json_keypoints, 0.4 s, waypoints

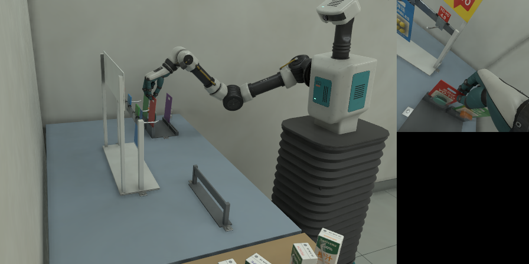R 636 -460 169, 16 -1 -99, 98 -10 16, 0, tips 15 39 125, 24 52 126, 6 53 126, -10 40 66, -21 39 59. Base. Camera 1178 925 606, -46 -81 -37, -88 48 6
{"arm": {"points": [616.5, -458.8, 287.1, 625.7, -459.5, 167.0, 645.4, -461.5, 170.2], "thumb": [15.1, 38.6, 125.2], "index": [24.0, 52.3, 126.2], "middle": [6.2, 52.6, 125.8], "ring": [-9.7, 40.1, 65.7], "little": [-21.5, 38.8, 59.3]}, "base": [0.0, 0.0, 0.000]}

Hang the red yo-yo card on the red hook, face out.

{"arm": {"points": [616.0, -459.0, 299.3, 625.2, -459.7, 179.2, 644.8, -461.6, 182.4], "thumb": [17.1, 56.1, 117.7], "index": [21.0, 41.5, 121.8], "middle": [5.2, 45.6, 120.9], "ring": [-9.7, 40.1, 61.4], "little": [-20.4, 39.8, 55.1]}, "base": [-0.1, 0.0, 0.000]}
